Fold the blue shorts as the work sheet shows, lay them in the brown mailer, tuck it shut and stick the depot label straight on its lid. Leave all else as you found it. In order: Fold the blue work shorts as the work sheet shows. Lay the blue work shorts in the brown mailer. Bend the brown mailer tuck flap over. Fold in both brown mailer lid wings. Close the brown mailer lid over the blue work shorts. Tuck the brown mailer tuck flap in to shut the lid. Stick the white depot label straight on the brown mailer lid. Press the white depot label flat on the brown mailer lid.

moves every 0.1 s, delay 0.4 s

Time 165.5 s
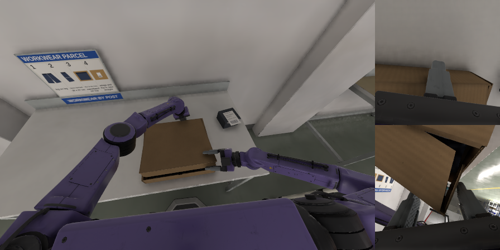C554 R520652305410543513512551415065e629587257 L496672385522594528595474514000e444591302 E494554

R500503501502500500500
R500505501503500500500
R500507501
R500508501503500500500
R500509501504501500500
R500509500504501500500
R500508500504501500500
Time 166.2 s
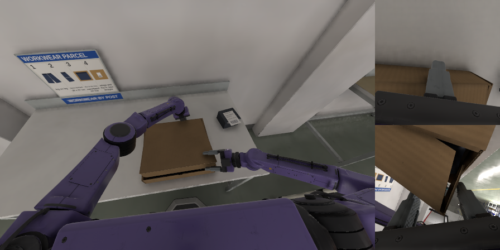C554 R520653305410542513513553416065e629587257 L496672385522594528595474514000e444591302 E494554

R500508499504500500500
R500508499504500501497
R501508498503500501496
R501507498503500501500
hold
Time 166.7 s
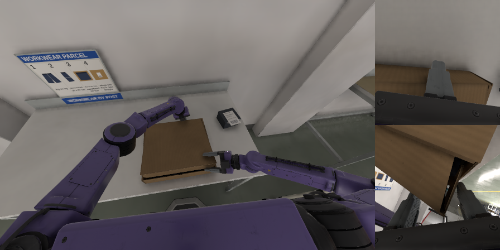C554 R520656305410542515512556418065e629589257 L496672385522594528595474514000e444591302 E494554

R500503499
hold
hold
R500500500500500499503
R500500500
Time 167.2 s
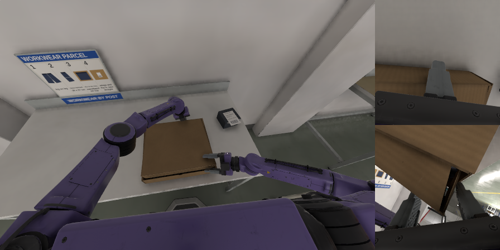C554 R520658304410540516512559420062e629591256 L496672385522594528595474514000e444591302 E494554

hold
hold
hold
R506496500 L498481502e489492503
R512491499 L496463502
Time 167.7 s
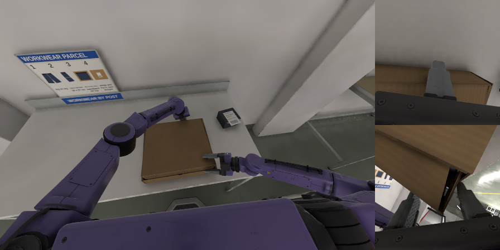C554 R520658304410540516512559420065e629591256 L496672385522594528595474514000e444591302 E494554

R518487498 L495456492499500500500
R519485496 L493462478498500500500
R520485495 L494472465497500499500
R520485497500501500497 L493478458496501499500e455472499
R523487503502503499500e503467496 L493480456e457477496
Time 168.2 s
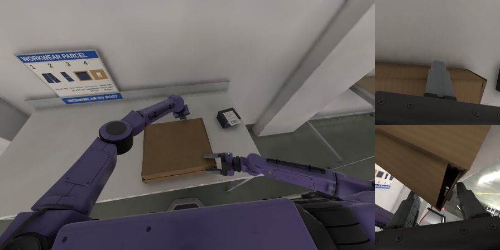C554 R522657303410541516512559420065e629589255 L495666386522594528595474514000e441590302 E494554

R526488510505505497500e502469493 L494481454496501500500
R529489516507507495500e502474486 L494485449496501500500
R531490518508508494495e502479480 L495489442495501500500
R531490519508509494500e502485475 L494492436495501500500
R531490519508509494500e501488474 L494493434495501500500
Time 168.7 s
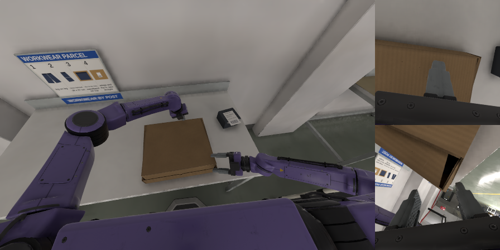C554 R530652303411541518512559420062e631576255 L493655373523594525595473514000e425578304 E494554

R530490519508509494500e501490473 L494494433495501499500
R530490519508508494495e500493474 L494495432495501499500
R530490519508508494500e499495475 L495494432495501499500
R531490520508509494500e499495475 L495494432495501500500
R532490519508509493500e498494476 L495494433495502500500
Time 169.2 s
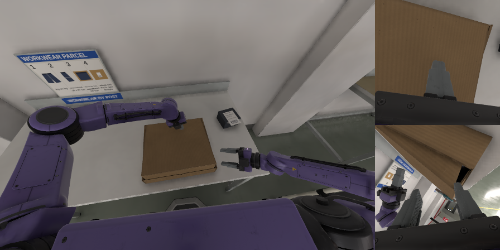C554 R541648309417545531508566426057e632568248 L491651352523595521595474514000e412570300 E494554

R530490518508509494500e498496477 L495495434495502500500
R522492513506506495500 L496502439
R513495508504504497497 L497509445496501500500
R506498504502502499497 L499515450
L499517456497500500500
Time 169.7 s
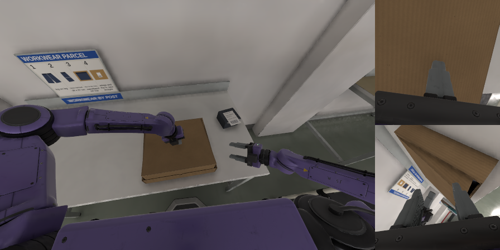C554 R554644317425548546506574433052e631565237 L489648325524596515595474514000e401564295 E494554

L500513468
R500500500500500500500 L500508480
hold
hold
hold
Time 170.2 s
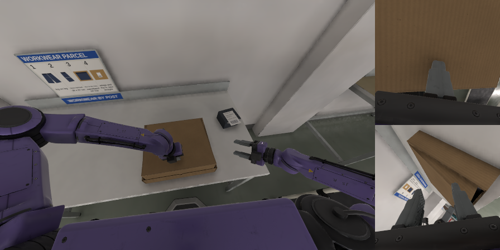C554 R558643319428548550506576435049e631565234 L488652306524596511596474514000e399563293 E494554

L500500500
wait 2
L500501500
L500503500
L500506500e500506501
L500508500e500508501
L500508500
L500509500
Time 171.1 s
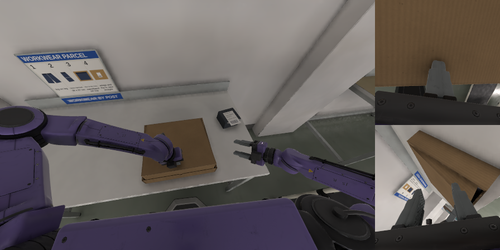C554 R558643319428548550506576435049e631565234 L488653304524596511596474514000e399563294 E494554

L500509500
L500509500
L500509500
L499509499
L499509499
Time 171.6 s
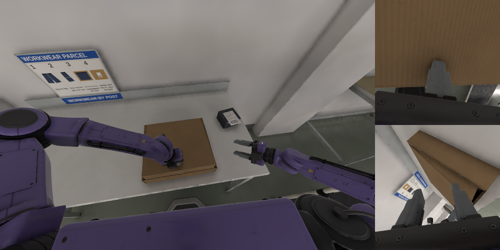C554 R558643319428548550506576435049e631565234 L488655304524596511596474514000e399565294 E494554

L499509499
L499509499
L499509499
L499509500
L500509500
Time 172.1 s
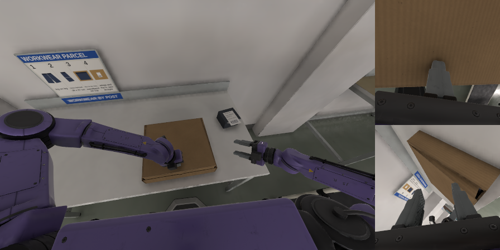C554 R557643319428548550506576435049e631565234 L488659304525596511595474514000e400568295 E494554

L500509500
L500508500
L500508500
L500508500
L500509500e499510500
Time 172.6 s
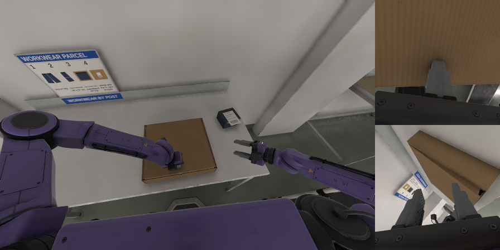C554 R558643319428548550506576435049e631565234 L488662304525596511595474515000e401569295 E494554

L500509500e500510501
L500508500e500508500
L500507500
L500507500
L500507500
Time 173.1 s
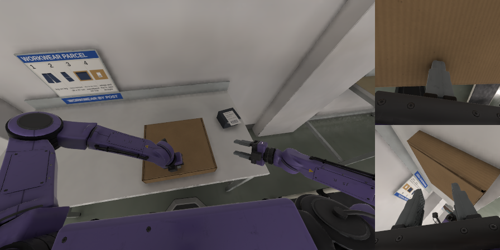C554 R558642319428548550506576435049e631565234 L488665303525596511596474514000e401571296 E494554

L500506500
L500506500
L500507500
R500500501
L500500501
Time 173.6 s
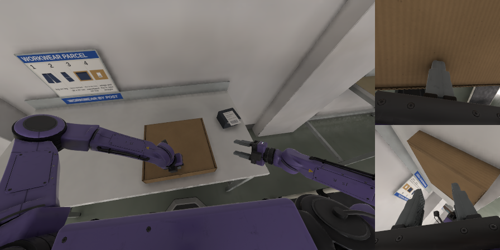C554 R558643319428548550506576435049e631565234 L488667303525596511596474514000e401573296 E494554

hold
hold
R500500500
hold
hold
L499486504499493501500
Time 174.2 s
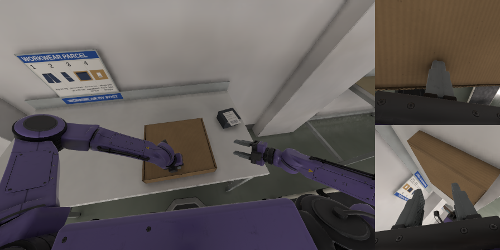C554 R557643319428548550506576435049e631565234 L488667303524596510596474515000e401573296 E494554

L498472509498485501500
L497466517496478502500
L497469523496474502500e503479500
L497476528495473502500
L497479531495473502500
L497481533495473502500
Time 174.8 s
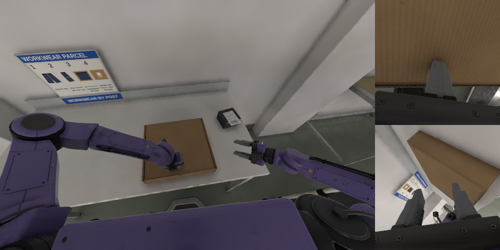C554 R558643319428548550506576435049e631565234 L488665304523597511595475519000e401571296 E494554

L497481533495474502500
L497481532496474502500e509487502
L497481532496473502500
L497485532496473502500
L497489533495473502500
